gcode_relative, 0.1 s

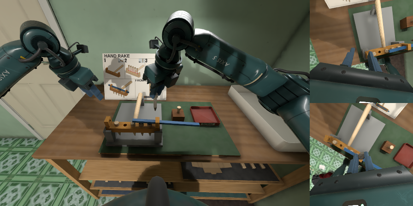R 457 4 1072, 26 23 -94, 67 -74 0, 18. L 466 232 1056, 31 -14 -94, -42 -91 0, 40. Base. Head 1 39. Camera 115 1 1303, 78 1 -63, 2 -100 0

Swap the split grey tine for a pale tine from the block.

T1 G91 G1 X5.2 Y-21.6 Z-0.9 A0.3 B-0.1 C-3.2 S0.0
T2 G91 G1 X6.2 Y-22.0 Z-3.3 A0.0 B0.0 C-0.5 S39.8
